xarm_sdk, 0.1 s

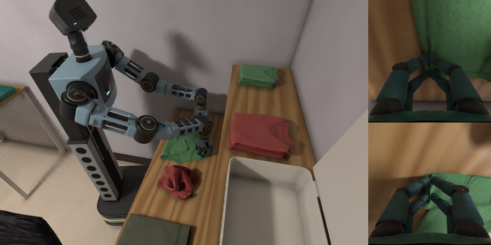R 573 -122 18, 0 0 -100, -97 -25 0, 0, tips 18 -5 132, 19 10 132, -19 8 132, -19 -8 133. L 576 113 19, 1 0 -100, -96 26 -1, 0, tips 19 2 131, 19 -8 132, -19 -7 133, -19 7 132. Base. Camera 494 -855 921, -2 74 -67, 100 -1 -5
right.set_servo_cartesian([572.5, -122.5, 18.1, -179.9, 0.0, -75.5])
right.set_gripper_position(0)
right.move_thumb(18.4, -5.2, 132.2)
right.move_index(18.6, 9.8, 131.8)
right.move_middle(-18.6, 7.5, 132.1)
right.move_ring(-18.6, -7.9, 132.6)
left.set_servo_cartesian([575.7, 112.9, 18.7, -179.6, -0.1, -105.3])
left.set_gripper_position(0)
left.move_thumb(18.6, 1.9, 130.9)
left.move_index(18.6, -7.6, 132.3)
left.move_middle(-18.6, -7.3, 132.7)
left.move_ring(-18.6, 6.8, 132.2)
base.move(0.0, 0.0, 0.0)

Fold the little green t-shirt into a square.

right.set_servo_cartesian([565.4, -122.0, 23.0, -179.4, -0.4, -76.5])
right.move_thumb(18.4, 23.4, 112.4)
right.move_index(18.6, -30.5, 102.2)
right.move_middle(-18.6, -32.2, 101.3)
right.move_ring(-18.6, 33.5, 100.7)
left.set_servo_cartesian([571.5, 114.2, 21.5, -178.3, -0.2, -105.3])
left.move_thumb(18.6, -24.2, 112.9)
left.move_index(18.6, 33.3, 100.7)
left.move_middle(-18.6, 34.2, 99.7)
left.move_ring(-18.6, -32.0, 101.3)
